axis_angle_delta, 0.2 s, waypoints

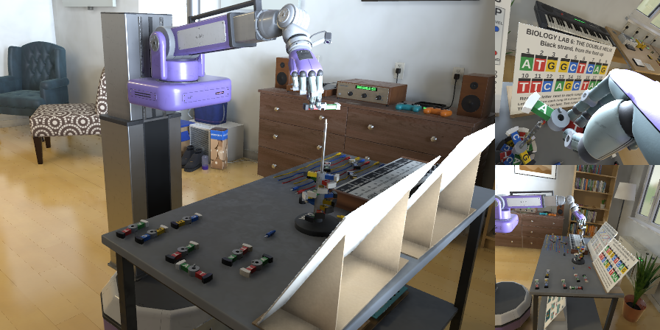R 702 -144 337, 10 6 -99, 72 -69 3, 9, tips 15 35 121, 23 59 122, 7 58 123, -8 29 64, -17 31 57. Base. Camera 1260 -1090 525, -60 74 -31, 77 63 3

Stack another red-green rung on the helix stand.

position: 1.5 0.7 -0.3; rotation: 0.06 -0.06 1.00 5.5; gripper: 0.0; thumb: 0.0 1.5 -0.6; index: 0.0 -0.4 -0.1; middle: -0.1 -1.2 -0.6; ring: 0.0 0.0 0.0; little: 0.0 0.0 0.1
base: 0.0 0.0 0.0
